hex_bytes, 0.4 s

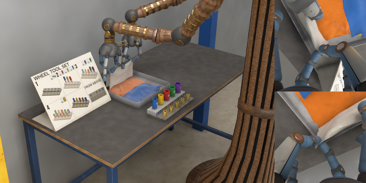R -36 1036 2358, 0 100 0, -89 0 46, 0, tips 0 -10 175, 116 0 177, 0 8 174, -115 0 177. L -160 1039 2205, 0 100 0, 97 0 -24, 0, tips 0 9 176, 116 0 177, 0 -10 174, -116 0 177. Base. Camera 1166, 0 47 88, 100 0 0

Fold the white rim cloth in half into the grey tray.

8326F68B8800800800FF78008008008008008008008008008008008007878FB8B58047FE8C5FFF800800800800800800800800800800800800800800800
